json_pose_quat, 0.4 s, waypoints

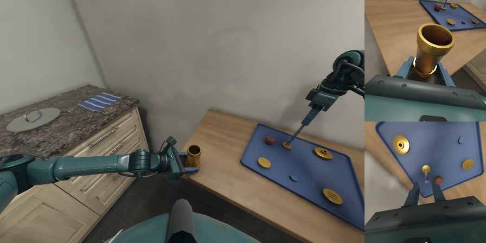R 489 -492 159, -1 0 -100, -60 80 0, 31. L 392 -40 19, 31 -81 -50, -93 -36 0, 57. Base. Camera 115 0 454, 78 0 -63, 0 -100 0
{"right": {"position": [0.489, -0.492, 0.159], "rotation": [0.004, 0.316, -0.949, 0.001], "gripper": 0.031}, "left": {"position": [0.392, -0.040, 0.019], "rotation": [0.281, 0.715, -0.491, 0.411], "gripper": 0.057}, "base": [0.000, 0.000, 0.000]}

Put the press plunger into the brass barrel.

{"right": {"position": [0.484, -0.489, 0.116], "rotation": [0.004, 0.315, -0.949, 0.001], "gripper": 0.023}, "left": {"position": [0.391, -0.040, 0.019], "rotation": [0.283, 0.715, -0.490, 0.411], "gripper": 0.047}}
